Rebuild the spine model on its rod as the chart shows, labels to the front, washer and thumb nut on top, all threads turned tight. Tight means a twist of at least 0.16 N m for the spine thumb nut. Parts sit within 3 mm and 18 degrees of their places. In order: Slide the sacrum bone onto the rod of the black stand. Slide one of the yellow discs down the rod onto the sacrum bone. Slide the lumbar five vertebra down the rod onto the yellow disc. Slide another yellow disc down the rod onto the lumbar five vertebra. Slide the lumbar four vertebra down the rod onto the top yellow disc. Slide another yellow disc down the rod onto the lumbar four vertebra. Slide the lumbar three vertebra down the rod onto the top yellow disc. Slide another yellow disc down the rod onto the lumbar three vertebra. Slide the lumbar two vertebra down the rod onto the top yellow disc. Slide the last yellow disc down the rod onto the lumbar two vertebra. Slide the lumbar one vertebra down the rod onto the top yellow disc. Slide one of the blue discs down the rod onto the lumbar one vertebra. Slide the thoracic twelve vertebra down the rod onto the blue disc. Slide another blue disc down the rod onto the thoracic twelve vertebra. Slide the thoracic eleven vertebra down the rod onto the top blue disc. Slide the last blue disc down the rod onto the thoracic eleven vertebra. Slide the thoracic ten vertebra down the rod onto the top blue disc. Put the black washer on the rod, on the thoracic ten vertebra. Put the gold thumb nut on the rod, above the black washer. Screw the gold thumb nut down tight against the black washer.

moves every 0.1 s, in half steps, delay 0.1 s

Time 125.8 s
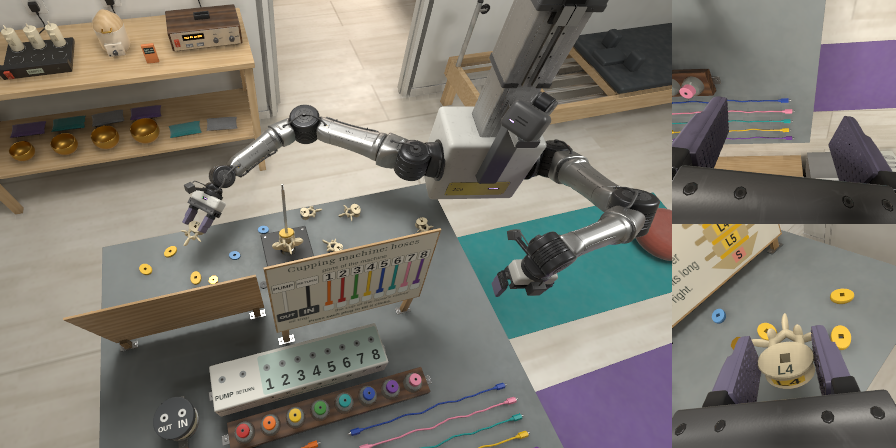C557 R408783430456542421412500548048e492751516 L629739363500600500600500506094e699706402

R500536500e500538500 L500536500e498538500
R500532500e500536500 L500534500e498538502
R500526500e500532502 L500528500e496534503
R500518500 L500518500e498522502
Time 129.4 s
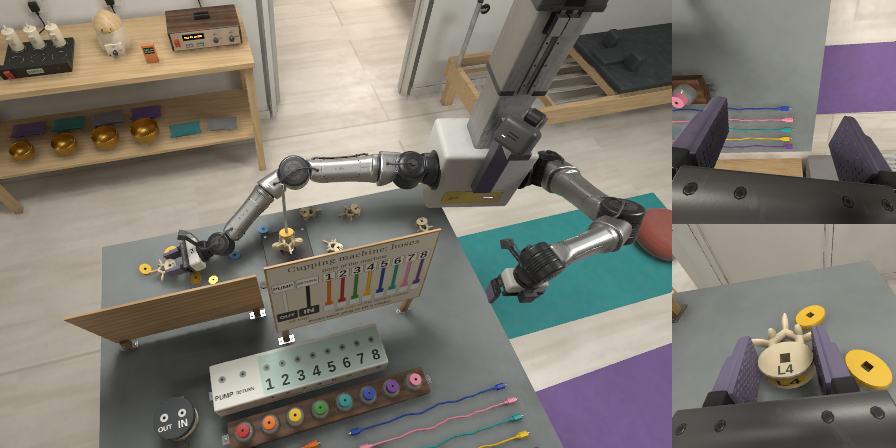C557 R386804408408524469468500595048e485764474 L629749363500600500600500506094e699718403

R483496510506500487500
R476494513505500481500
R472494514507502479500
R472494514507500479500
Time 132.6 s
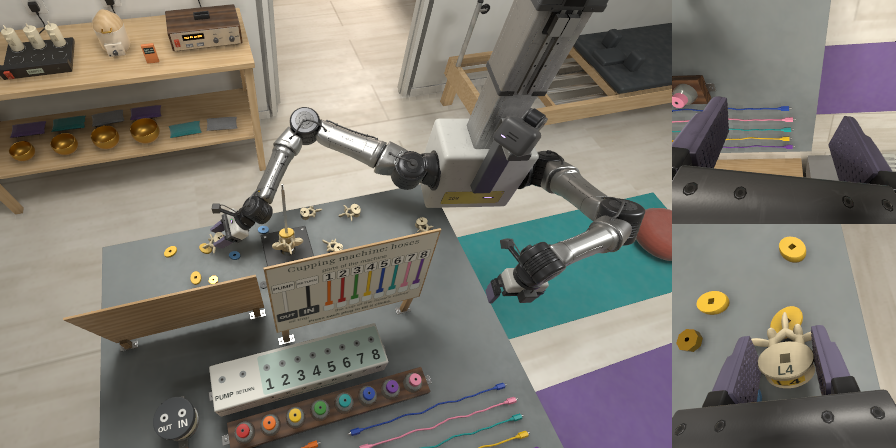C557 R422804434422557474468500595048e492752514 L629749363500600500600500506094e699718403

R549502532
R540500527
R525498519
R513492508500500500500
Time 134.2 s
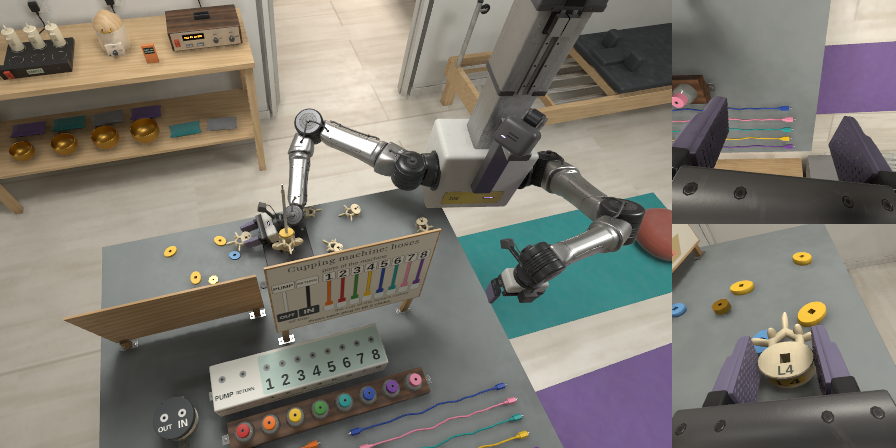C557 R443804436408524469469500595048e496762525 L629749363500600500600500506094e699718403

hold
R500498502
R497488506
R491472511
R488450514500498500500e516484526
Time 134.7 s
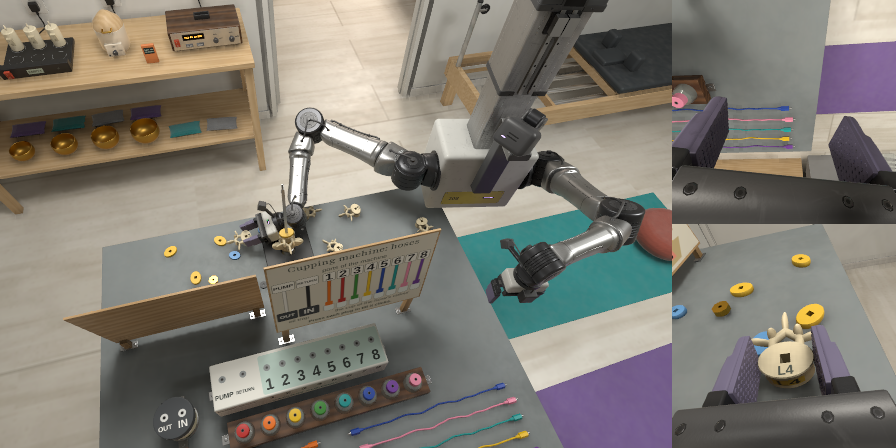C557 R442803437408525470469500595048e497762526 L629749363500600500600500506094e699718403

R490434514500496502500e518478528
R495424509499488506500e523478533
R504420499494476513500e527482537
R513418490491466519500e532496544
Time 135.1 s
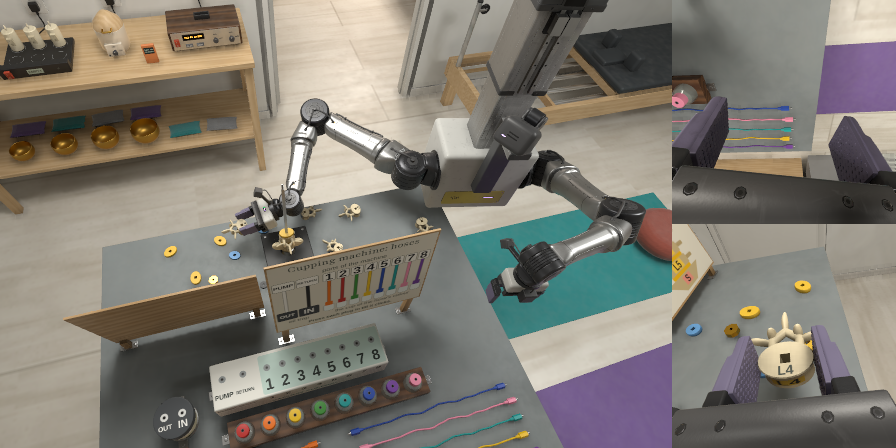C557 R441788439410522463462500593048e501757532 L629749363500600500600500506094e699718403

R520416485487460524500e535514546
R525420478481458527500
R529422476477458527500
R531422476477456525500
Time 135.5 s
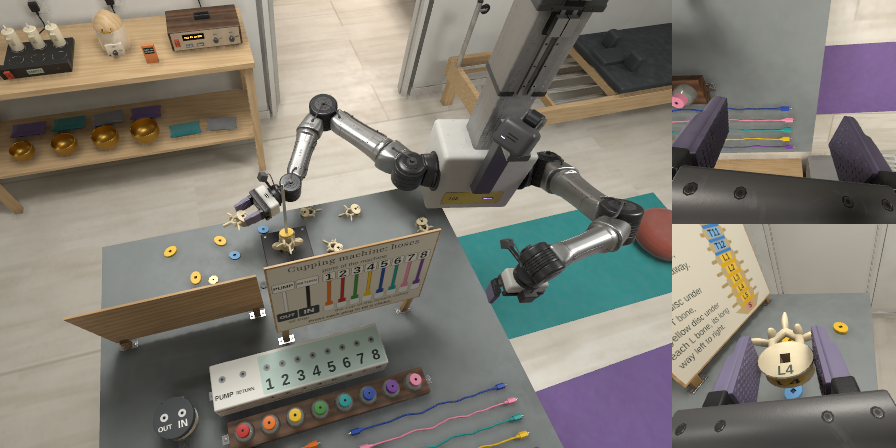C557 R446770435422500437437500578048e507760540 L629749363500600500600500506094e699718403

R531422476479454521500
R533418475482454515500
R533414475489452508500
R531412476502450500500
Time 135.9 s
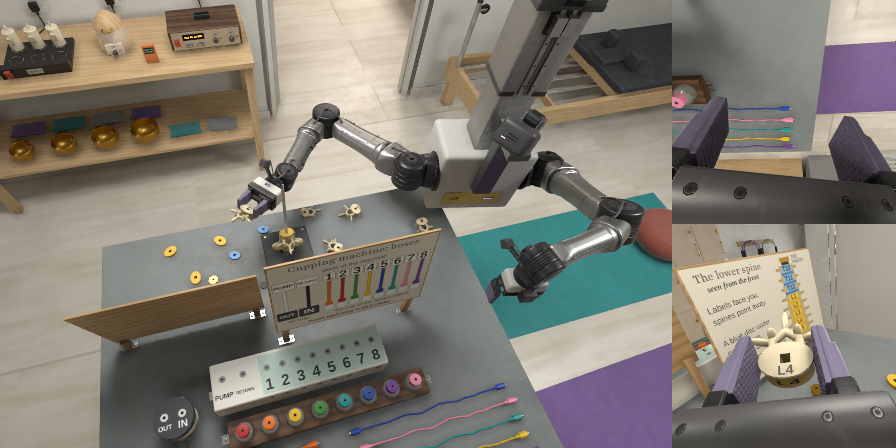C557 R453752430449481416414500552048e510771543 L629749363500600500600500506094e699718403

R531414478515452494500
R532418482523454493500
R530422486529456494500
R531424492532458496500e505382475
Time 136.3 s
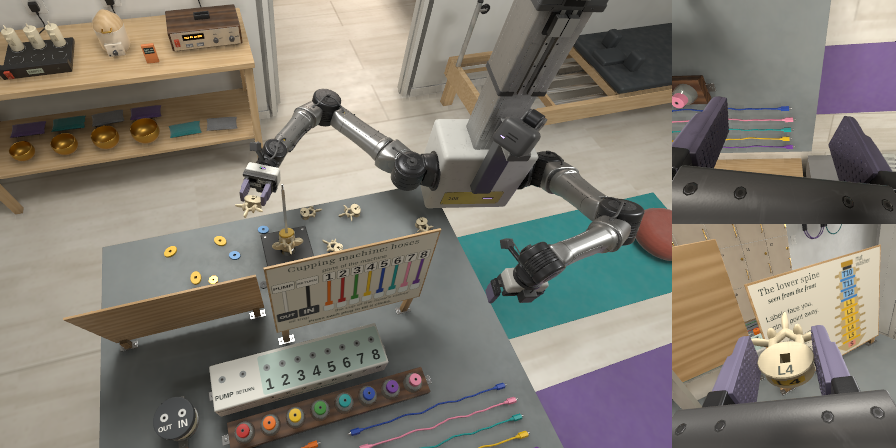C557 R460734425482494402402500518048e508754541 L629749363500600500600500506094e699718403

R530424498532458498500e504396467
R530428510528460500500e499426466
R527434521523462503500e498450468
R521446534517470504500e499468480
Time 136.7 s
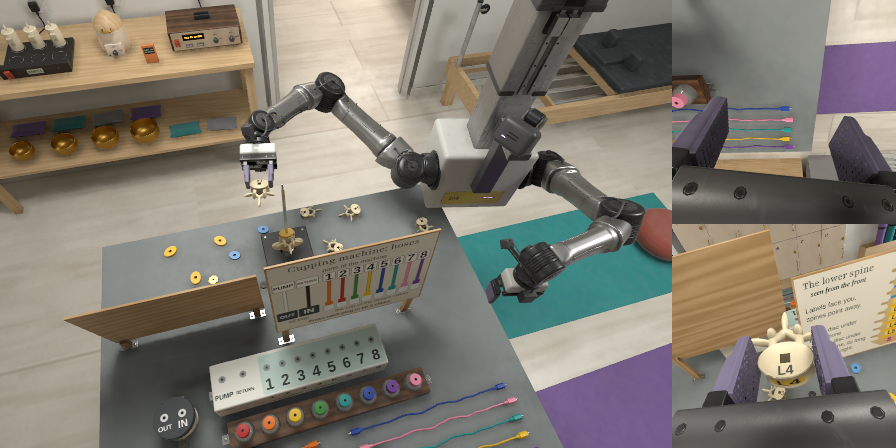C557 R466717426512518402401500487048e509732534 L629749363500600500600500506094e699718403

R510460543510478503500e495498493
R497482555504488499500e495524509
R490502558500494500500e496540519
R488510548e494542517
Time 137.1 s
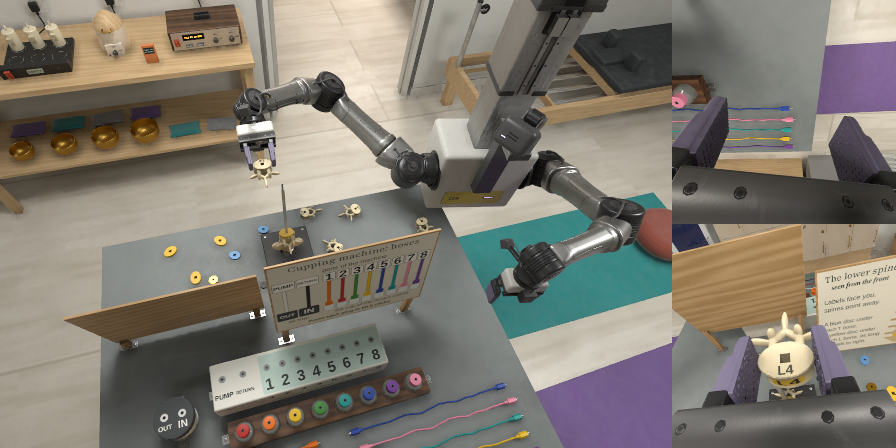C557 R467711437525524406404500474048e509730533 L629749363500600500600500506094e699718403

R490510532e495530511
R494508515
hold
R498500500
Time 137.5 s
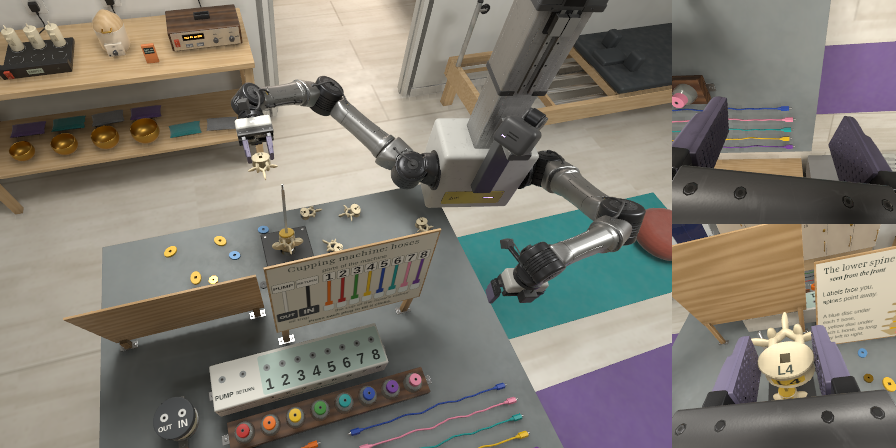C557 R466713443526524407404499473048e508737535 L629749363500600500600500506094e699718403

hold
hold
hold
R511500490500500498500
R521500479
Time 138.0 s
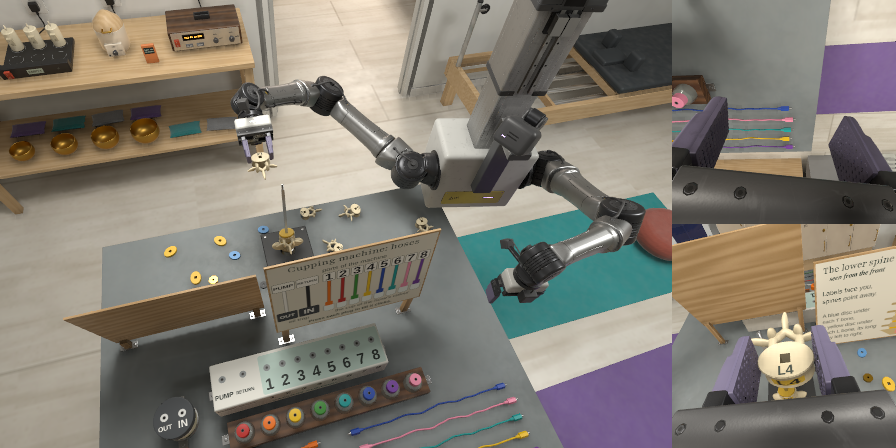C557 R465713443526524406404499473048e508737535 L629749363500600500600500506094e699718403

R536502467e496510499
R546502455e491514495
R550500453
R546502455
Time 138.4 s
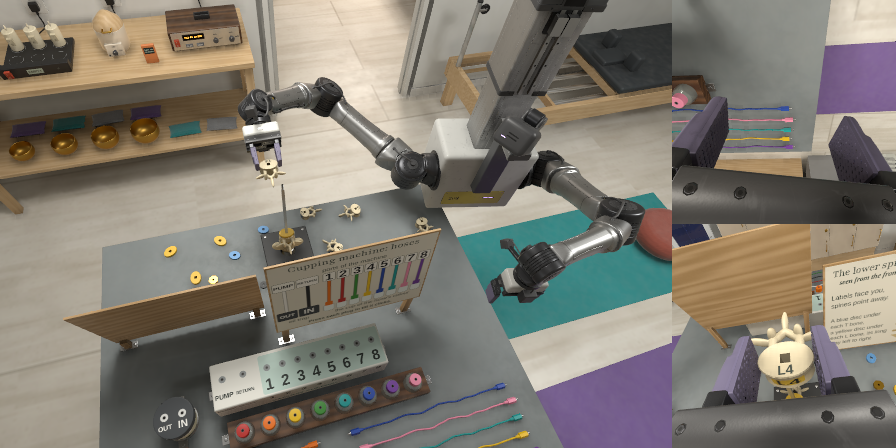C557 R473713436526524407404500473048e507738535 L629749363500600500600500506094e699718403

R534508469
R520514483
R509516493
R502514498
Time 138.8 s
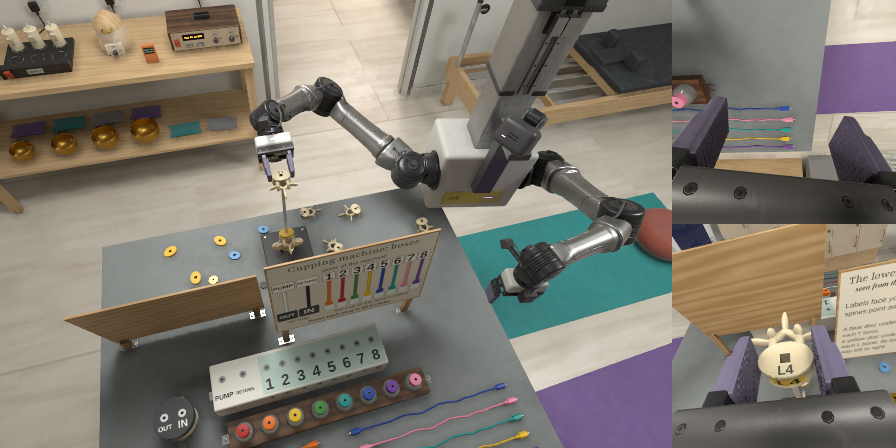C557 R480715428526524406404500473048e507737535 L629749363500600500600500506094e699718403

R498512500
R500512500502498500500
hold
R500502500500500500500
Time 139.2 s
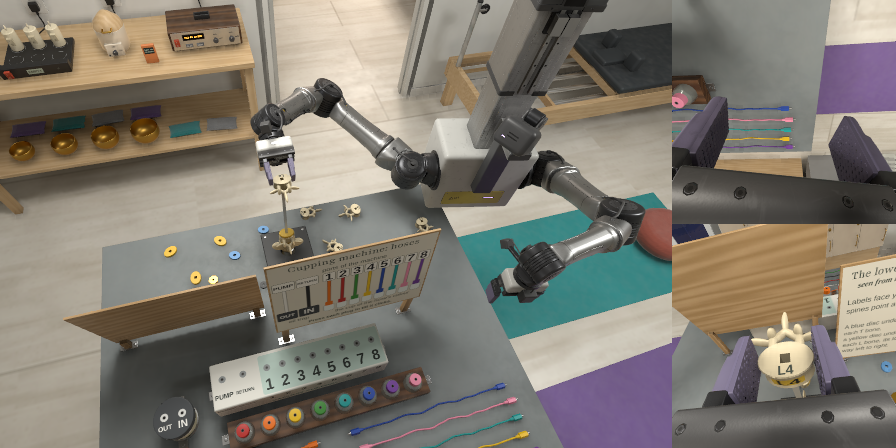C557 R481717428527524407404500473048e507739535 L629749363500600500600500506094e699718403

hold
hold
R500512500
R500526500
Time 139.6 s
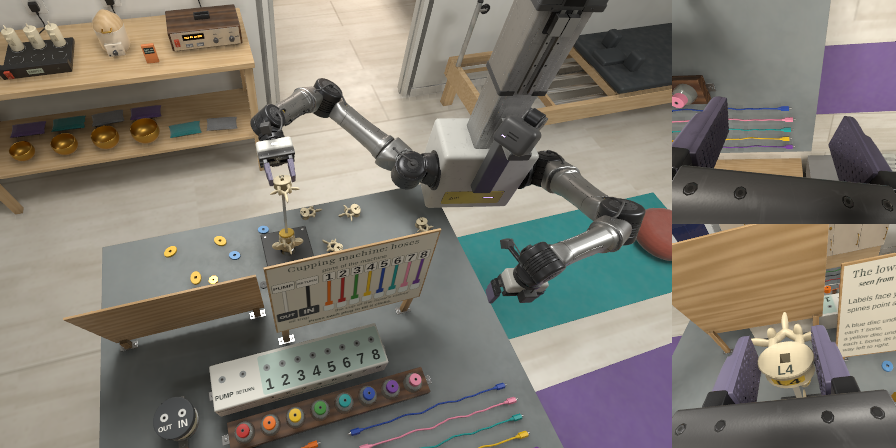C557 R481718428527524407404500473048e507739535 L629749363500600500600500506094e699718403

R500538500
R500548500
R500568500
R500586500
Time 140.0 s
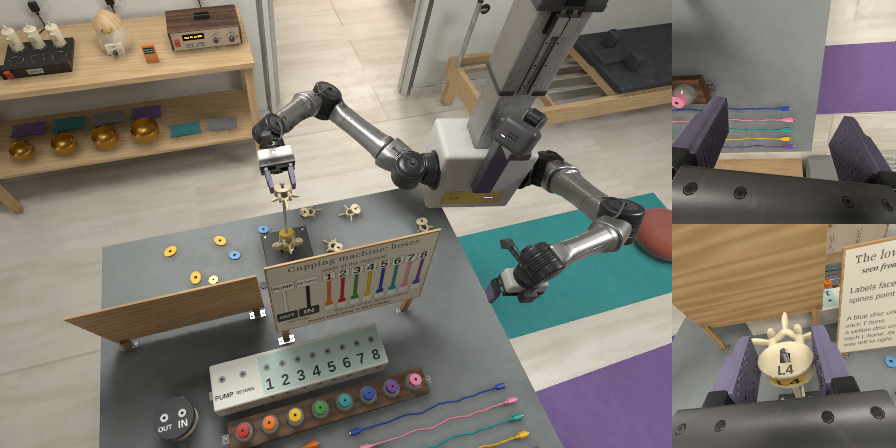C557 R480727428527524407404500473048e507743537 L629749363500600500600500506094e699718403

R500598500
R500604500
R500608502
R500606502
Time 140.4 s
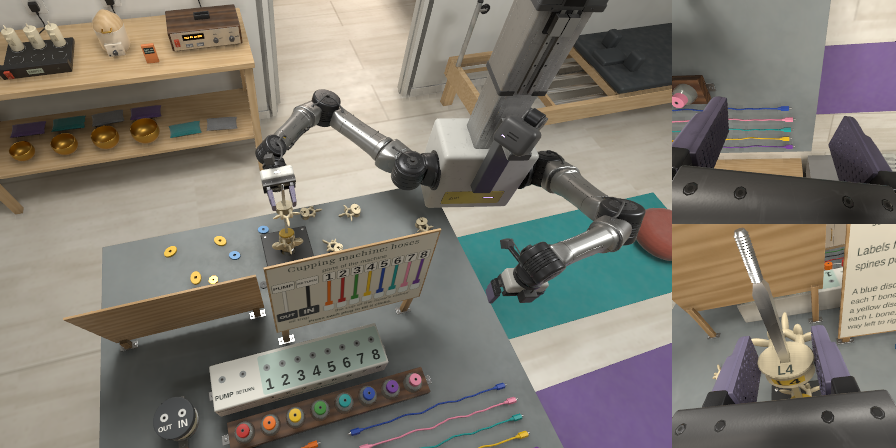C557 R480749428527524407404500473048e508754540 L629749363500600500600500506094e699718403

R500600500
R500590500
R500570502
R500550502
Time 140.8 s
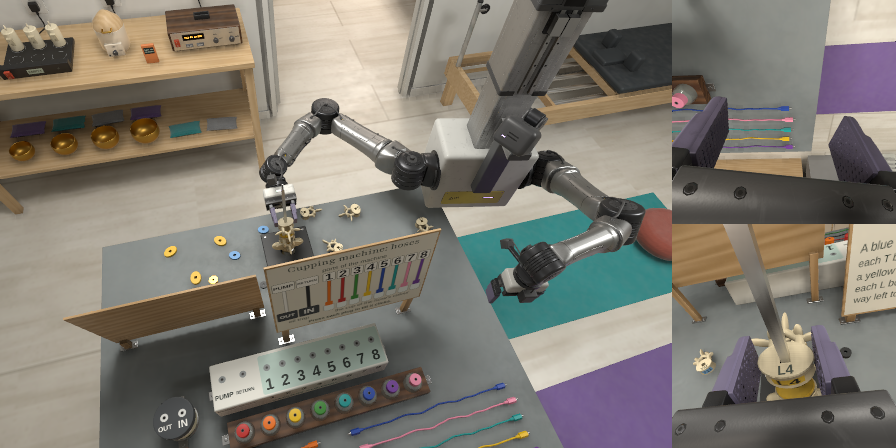C557 R481770428527524407404500473048e509765542 L629749363500600500600500506094e699718403

R500534502502500500500
R500520500
R500510500
hold
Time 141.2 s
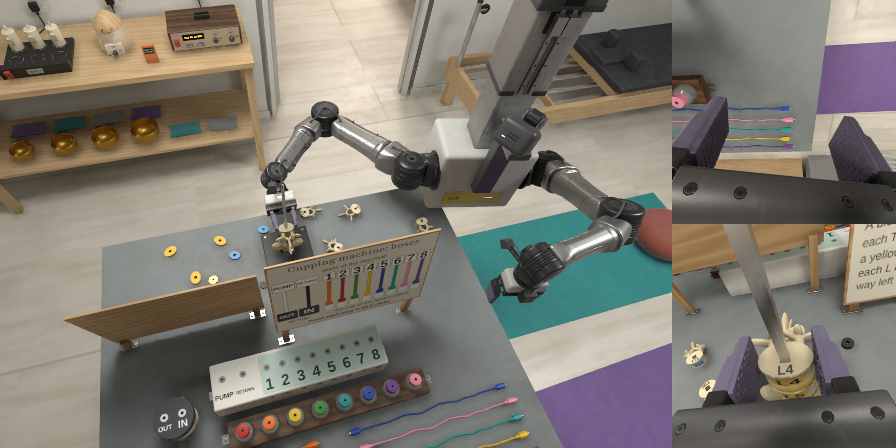C557 R481777428527524407404500473048e509769542 L629749363500600500600500506094e699718403

hold
R500500502500500500517
hold
hold
hold
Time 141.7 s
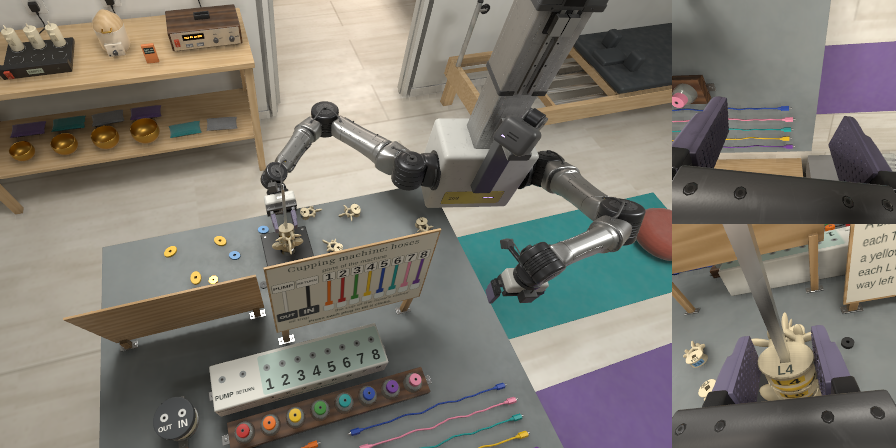C557 R481777428527524407404500472052e509769542 L629749363500600500600500506094e699718403

hold
hold
hold
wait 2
R496498513
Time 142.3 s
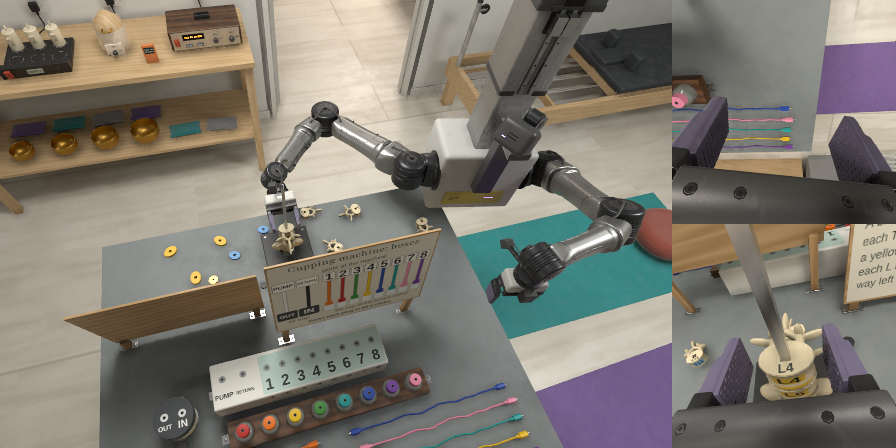C557 R481777428527524407404500473065e509769542 L629749363500600500600500506094e699718403

R490496528
R472496544
R456496550
R443498540500504500500
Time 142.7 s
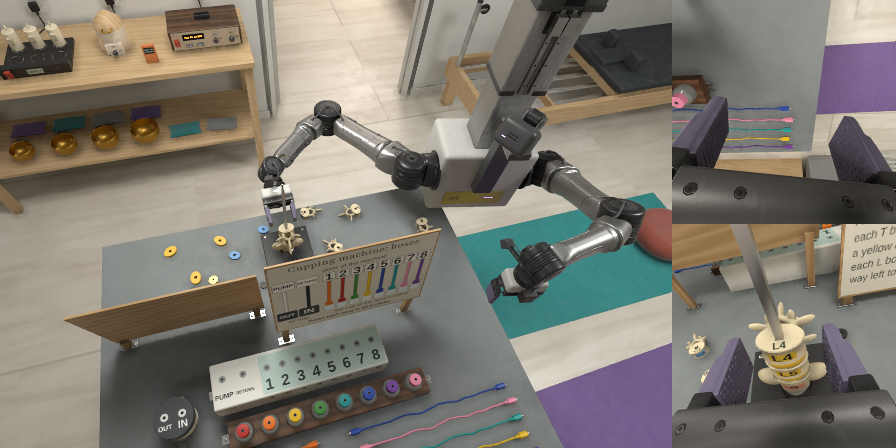C557 R476776435527524407404500473065e511769544 L629749363500600500600500506094e699718403

R439502525498510498500
R443506510492522497500
R448506501487534496500
R454506500485542494500
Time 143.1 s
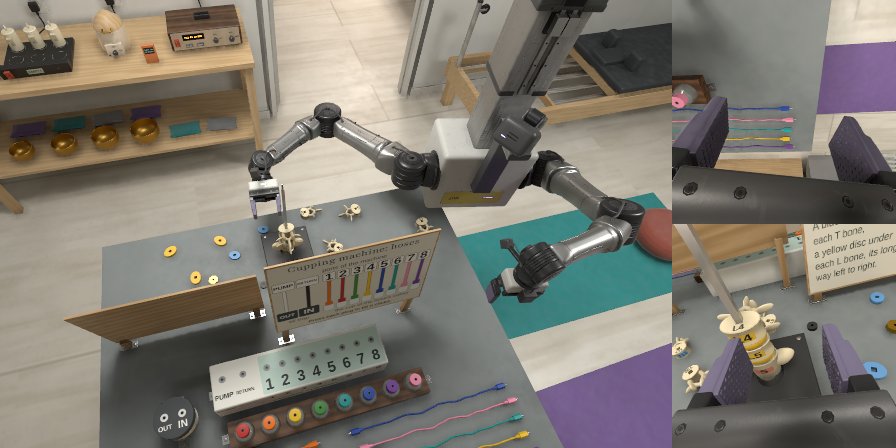C557 R464777440516520403401501484065e512772544 L629749363500600500600500506094e699718403

R455506498483546492500
R455506496481546491500
R449508493483546490500
R434512487485546490500
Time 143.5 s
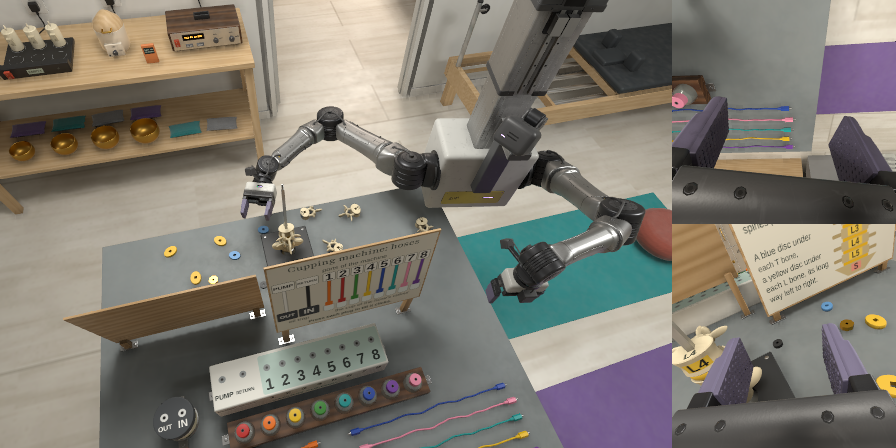C557 R453778439483507402402508517065e515778546 L629749363500600500600500506094e699718403

R419514481488548489500
R408516478492550489500
R404518477496552488500
R402518477502554488500
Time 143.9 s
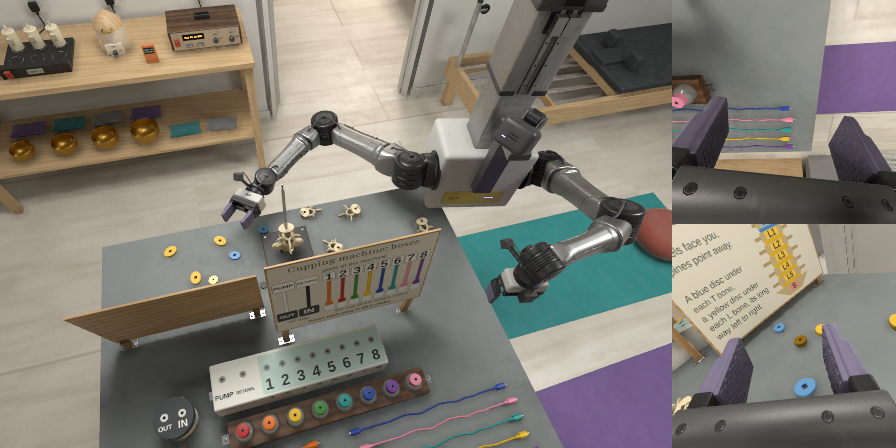C557 R435781435450502414415518550065e510779541 L629749363500600500600500506094e699718403

R402518475508554487500
R406518476512552486500e440408415 Le500500500
R410520476516550486500e446418402
R416524479518550481500
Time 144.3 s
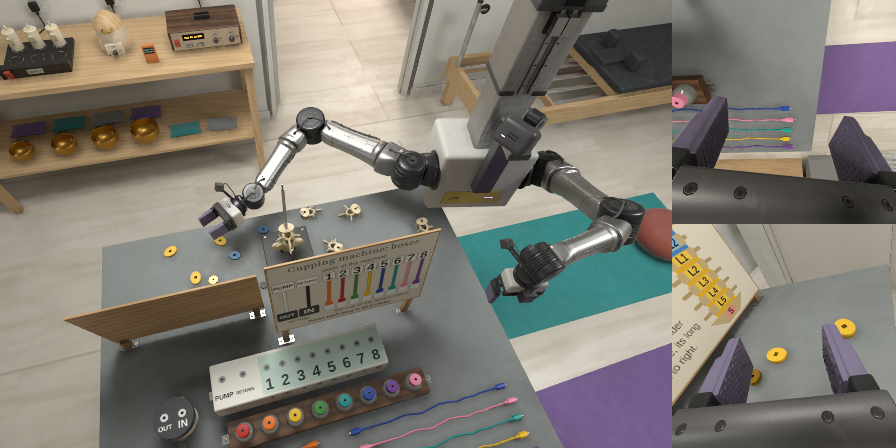C557 R414785430421513440443521579065e497762526 L629749363500600500600500506094e699718403

R421526481519548479500
R427530484519548479500
R436532487519546479500
R446536489519546477500
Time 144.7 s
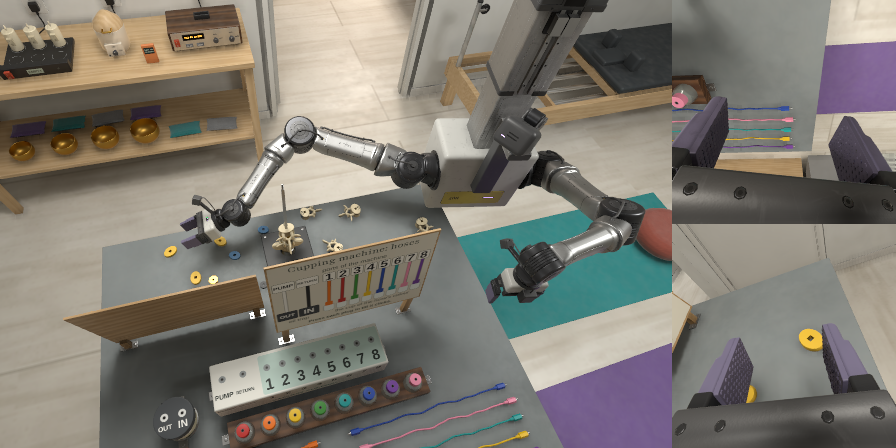C557 R397791427409532474477515596065e488750502 L629749363500600500600500506094e699718403

R453538492519544475500
R461540495515538478500
R471538498510532485500
R484530500507522489500
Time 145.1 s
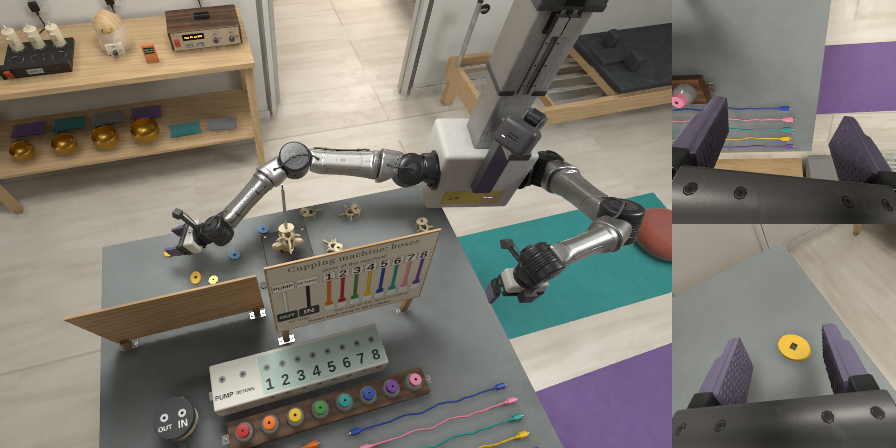C557 R387799426413548506509504599065e485757481 L629749363500600500600500506094e699718403

R492522499505514493500
R496512501
hold
R500500500500502500500
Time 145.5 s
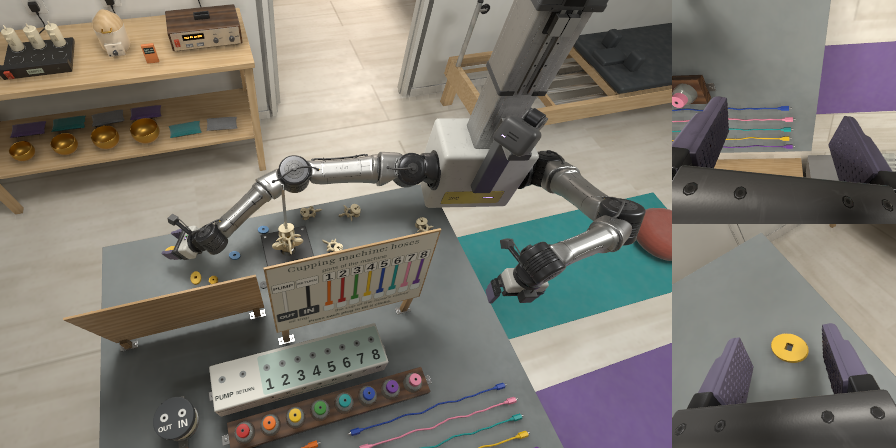C557 R385803426416551515518500598065e485762471 L629749363500600500600500506094e699718403

hold
hold
R492508501500500500497
R482518502
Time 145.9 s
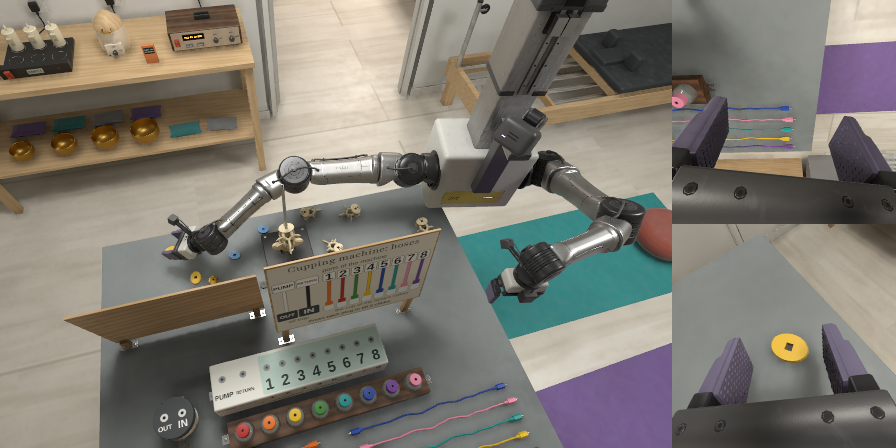C557 R385803426416551516519501598065e485763471 L629749363500600500600500506094e699718403

R478528503
R478534503
R484530502
R490524501
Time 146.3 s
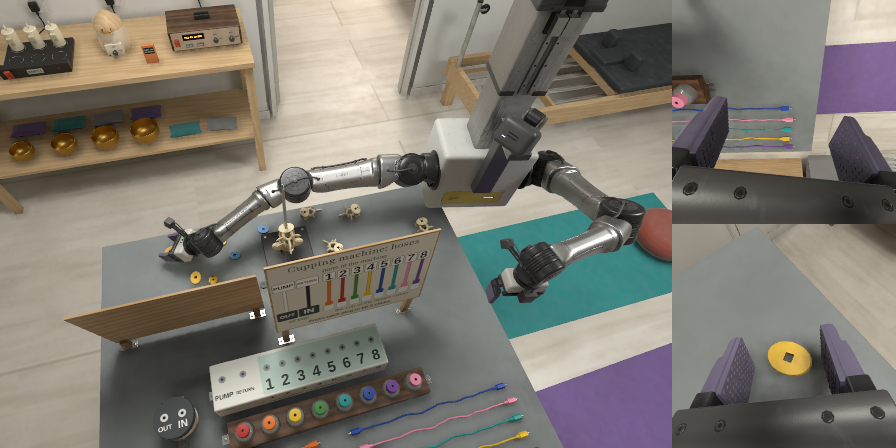C557 R380809427416552516519500598062e486768464 L629749363500600500600500506094e699718403

hold
R498504500
hold
hold
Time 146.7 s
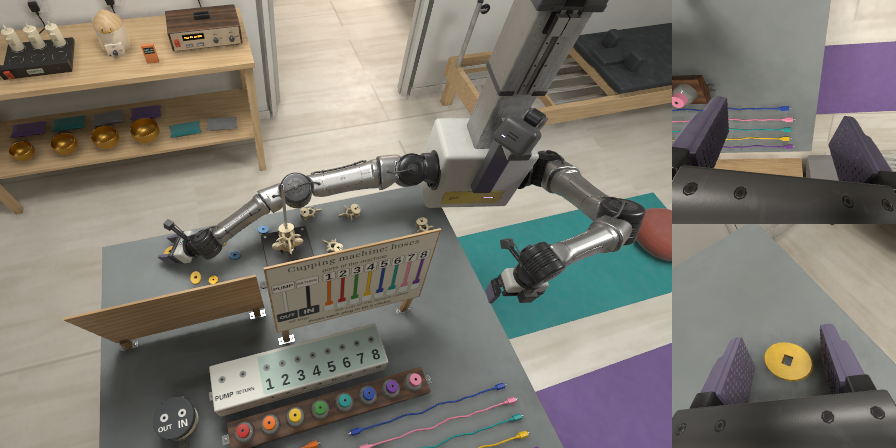C557 R379812427416551516519500598062e487770461 L629749363500600500600500506094e699718403

R502500500500500500470
hold
hold
hold
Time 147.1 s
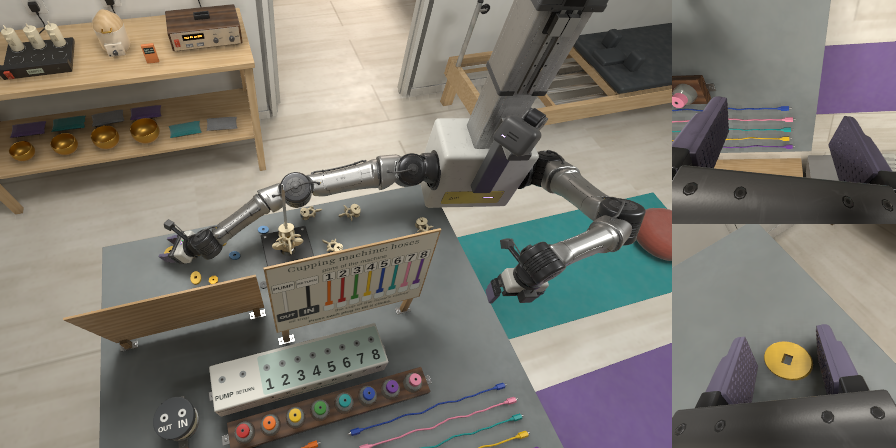C557 R379812427416551516519500598052e486770461 L629749363500600500600500506094e699718403

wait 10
R500500500500500500530
hold
hold
hold
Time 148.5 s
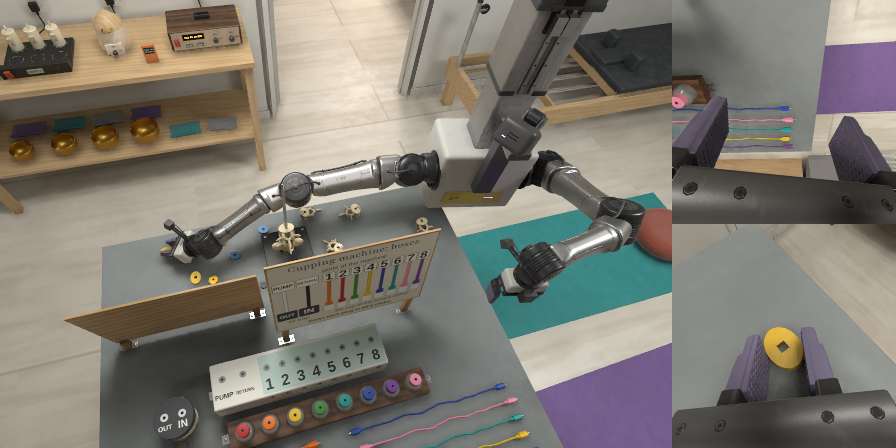C557 R379812427416551516519500598032e486770461 L629749363500600500600500506094e699718403

hold
hold
hold
hold
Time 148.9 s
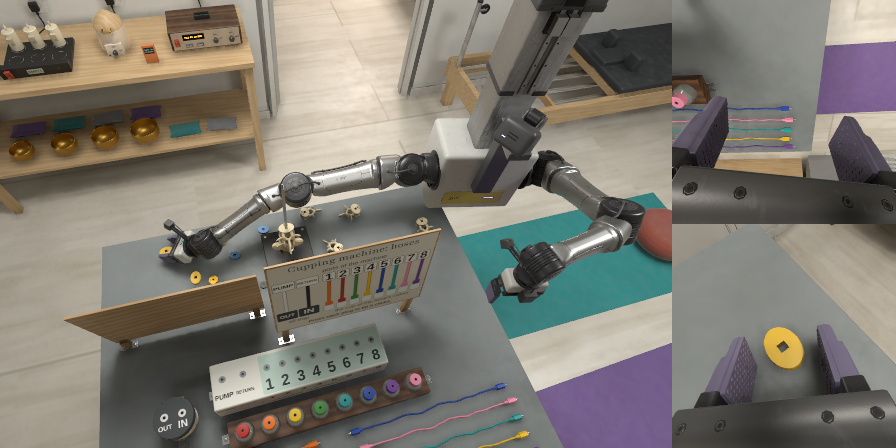C557 R379812427416551516519500598062e486770461 L629749363500600500600500506094e699718403

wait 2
R500494500
R500484500500502500500
R508474499
R520466495500502500500
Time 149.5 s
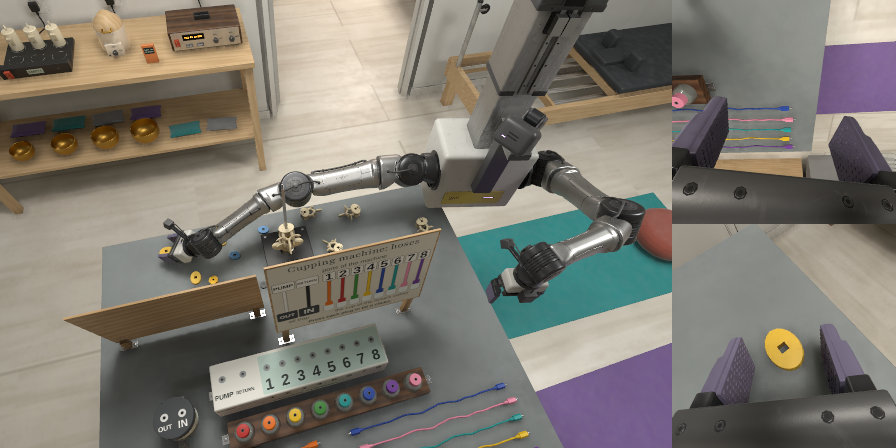C557 R379810427416551517520500598062e486769461 L629749363500600500600500506094e699718403

R524468497
R522476497
R514486496
hold
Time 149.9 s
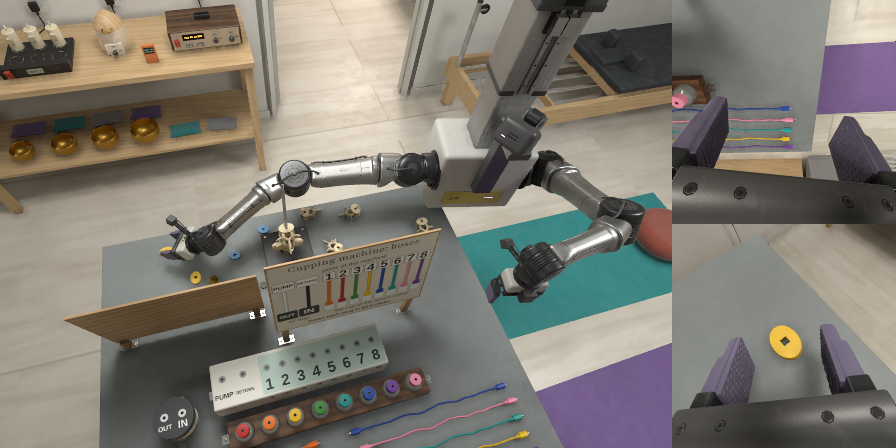C557 R384804426416551518521500598062e485764469 L629749363500600500600500506094e699718403

hold
hold
R504486501502498500492
R508474501502494502500
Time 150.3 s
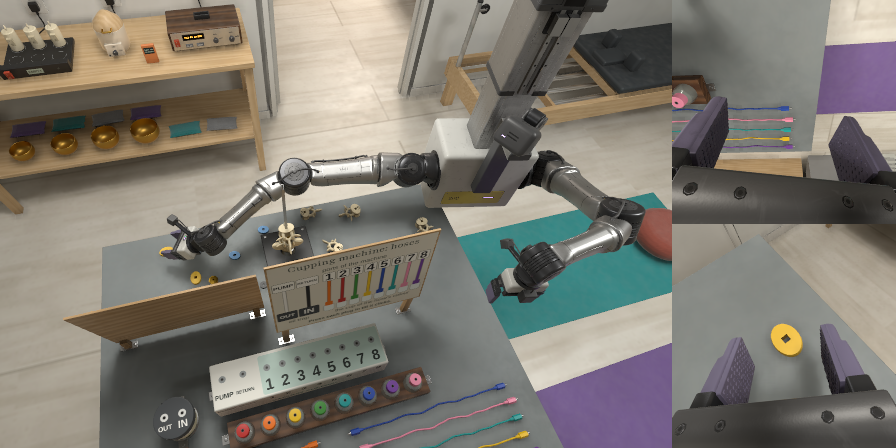C557 R385803426416551517521500598062e485763469 L629749363500600500600500506094e699718403

R504472501501492504500
R498480502501492504500
R492500501501492506500
R486520500501490506500
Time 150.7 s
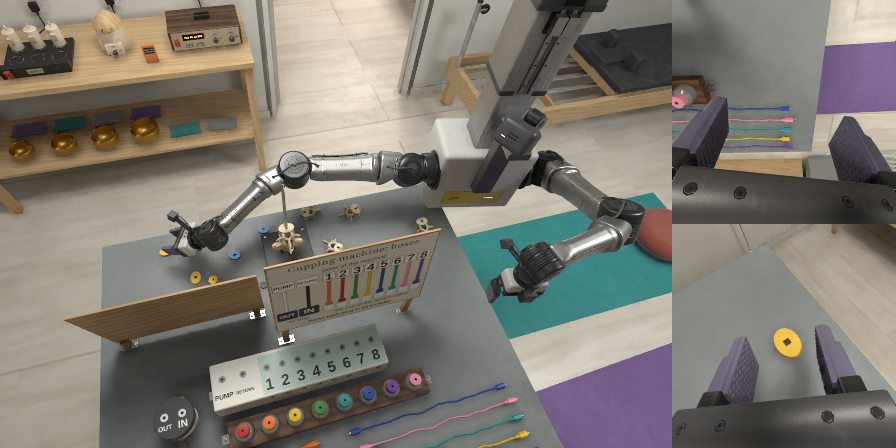C557 R385798426414549514516500599054e485760474 L629749363500600500600500506094e699718403

R484530500501490504500
R488526502501492504500
R494514501
R498504500
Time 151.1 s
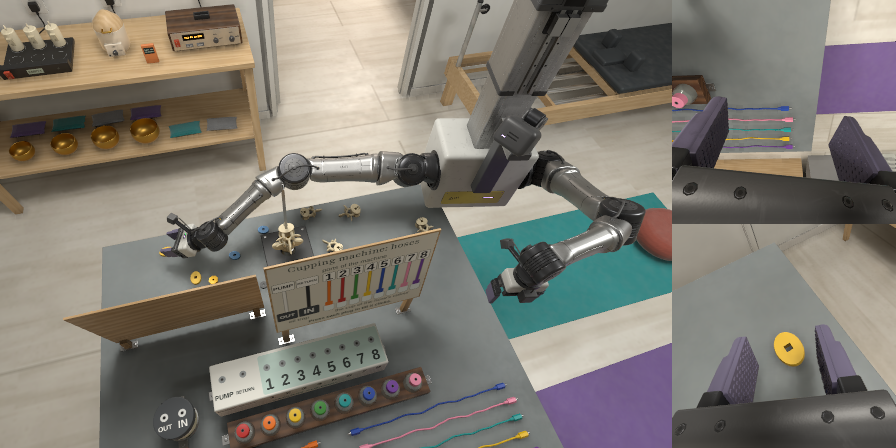C557 R382803426412546508509500600054e485762473 L629749363500600500600500506094e699718403

hold
hold
R490508501
R482518502
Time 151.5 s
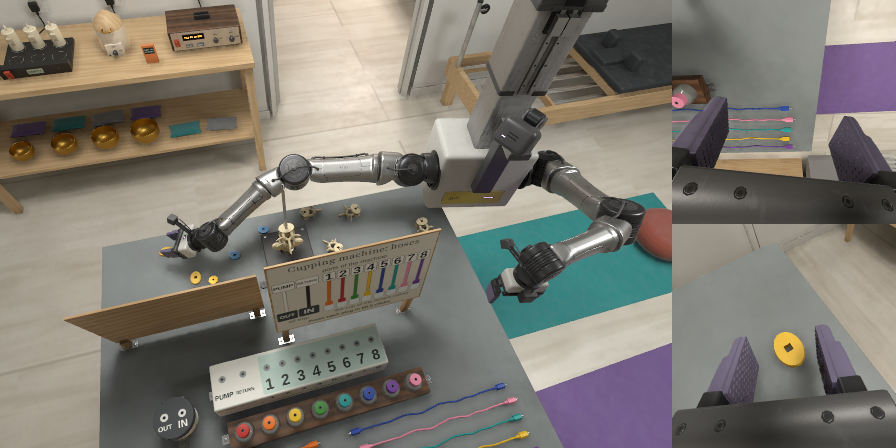C557 R382803426411546508509500600054e485762473 L629749363500600500600500506094e699718403

R478526501
R478530501
R484530500
R490522501
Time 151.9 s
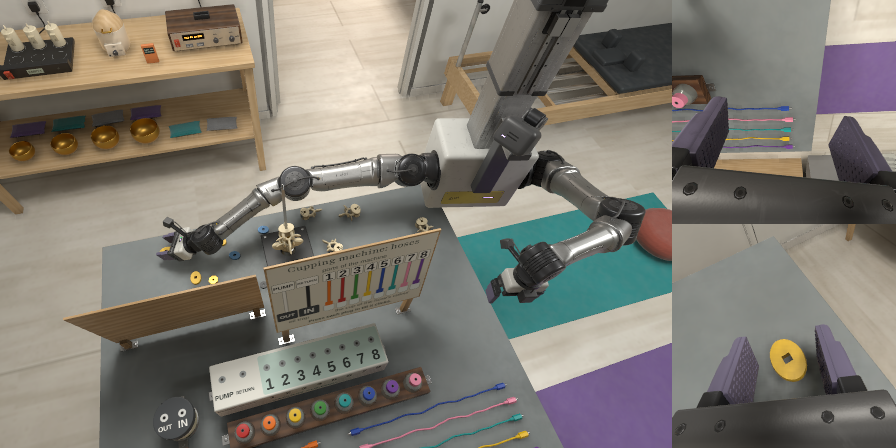C557 R377809427412546508509500600054e486767465 L629749363500600500600500506094e699718403

R496512501
hold
hold
hold
R500500500500500502470
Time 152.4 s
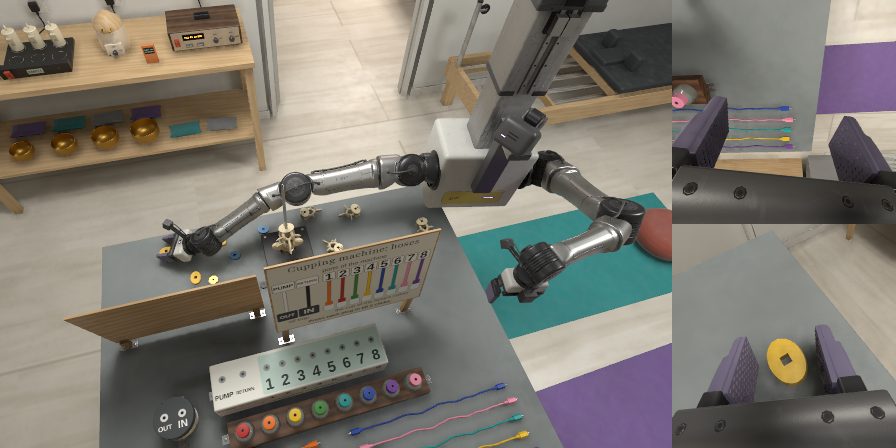C557 R376812427411546508509500600054e486770462 L629749363500600500600500506094e699718403

hold
hold
hold
hold
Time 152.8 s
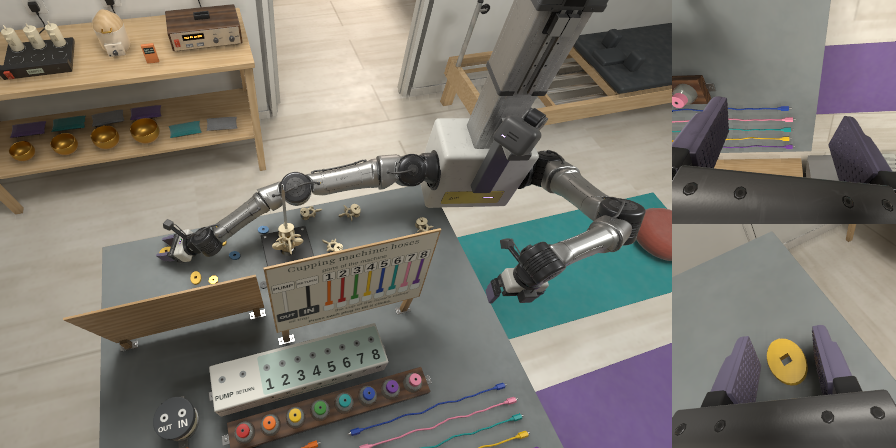C557 R376812427411545508509500600046e486770462 L629749363500600500600500506094e699718403

hold
hold
hold
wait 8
R500484500
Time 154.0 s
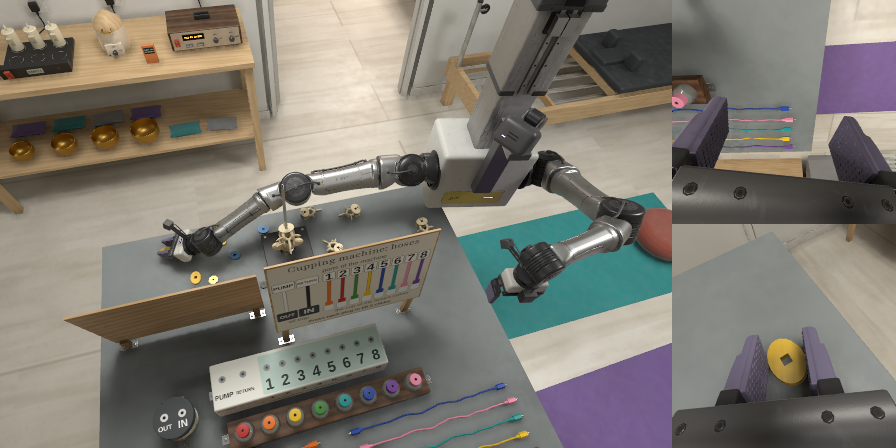C557 R376812427411545508509500600034e486770462 L629749363500600500600500506094e699718403

R500468502
R505446507
R516430514
R532426528e492444590
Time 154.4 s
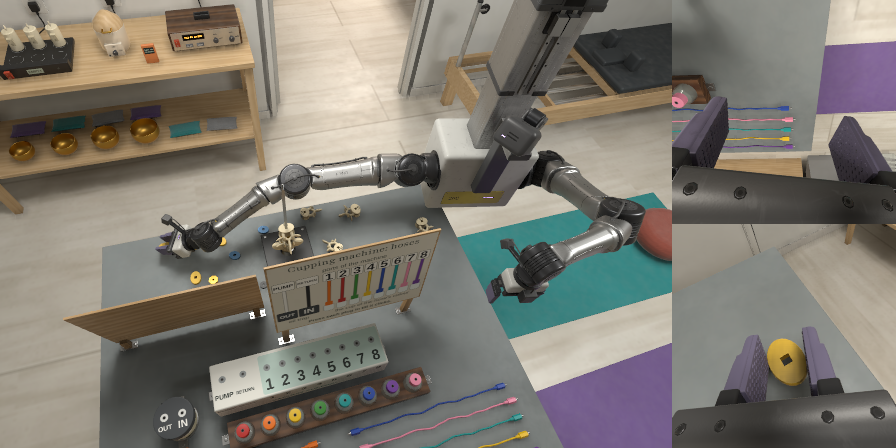C557 R377803428411545508509499600034e485766466 L629749363500600500600500506094e699718403

R550430542e501444611
R564442556498500498500e508442616
R571450559500502498500
R570444555
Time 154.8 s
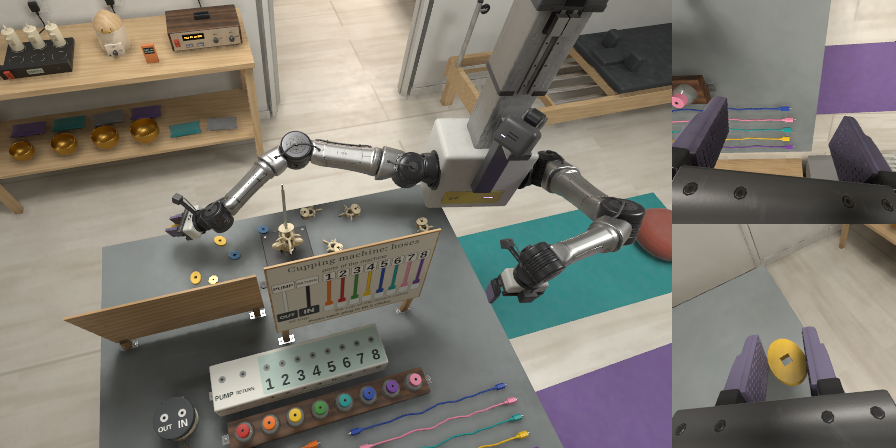C557 R389789437411545508509500600034e485754489 L629749363500600500600500506094e699718403

R565434548500502500500
R560424540500504500500
R555418535
R550412529500502498500e525468547
